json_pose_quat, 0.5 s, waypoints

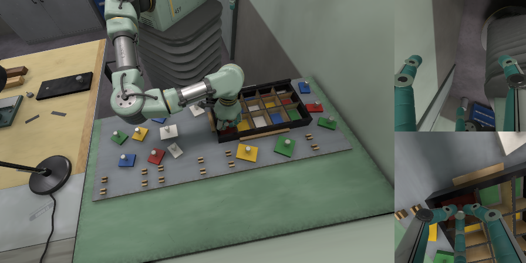R 466 -215 64, -2 2 -100, -4 100 2, 14, tips 0 -15 146, 12 7 146, -14 8 146. L 264 158 353, -12 39 -91, 4 -92 -39, 142, tips 0 82 147, 71 -41 147, -71 -41 147. Base. Camera 690 -552 679, -41 33 -85, 75 65 -11
{"right": {"position": [0.466, -0.215, 0.064], "rotation": [0.009, 0.021, -1.000, -0.009], "gripper": 0.014, "thumb": [0.000, -0.015, 0.146], "index": [0.012, 0.007, 0.146], "middle": [-0.014, 0.008, 0.146]}, "left": {"position": [0.264, 0.158, 0.353], "rotation": [0.199, -0.978, -0.033, 0.052], "gripper": 0.142, "thumb": [0.000, 0.082, 0.147], "index": [0.071, -0.041, 0.147], "middle": [-0.071, -0.041, 0.147]}, "base": [0.000, 0.000, 0.000]}

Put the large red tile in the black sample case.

{"right": {"gripper": 0.023, "thumb": [0.000, -0.019, 0.146], "index": [0.016, 0.009, 0.147], "middle": [-0.018, 0.010, 0.147]}, "left": {"position": [0.263, 0.158, 0.353]}}
